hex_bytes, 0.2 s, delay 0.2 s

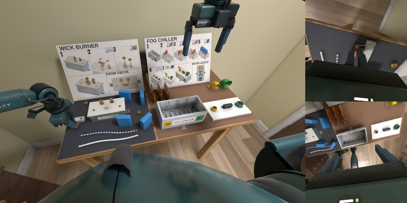R 166 179 395, 0 100 -1, 98 0 21, 110. L -381 499 303, 0 100 0, -22 0 98, 11. Base. Camera 524, 0 74 67, 100 0 0

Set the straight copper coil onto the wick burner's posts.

8008008008008008000008018007DC800800800FFF800800800
